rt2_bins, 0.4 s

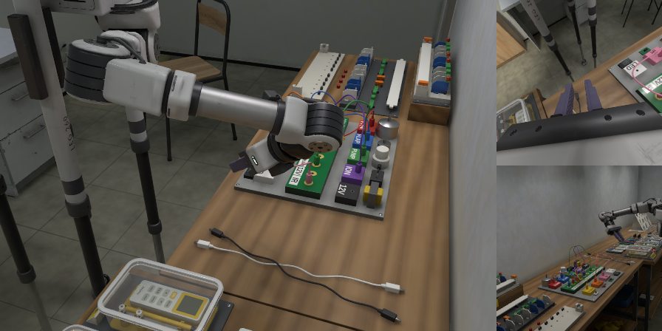R 560 -190 184, -71 32 -63, 42 91 -1, 22. Base. Camera 799 -909 677, -25 80 -55, 95 30 0

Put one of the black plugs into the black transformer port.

0 122 109 55 135 142 149 204 128 128 128
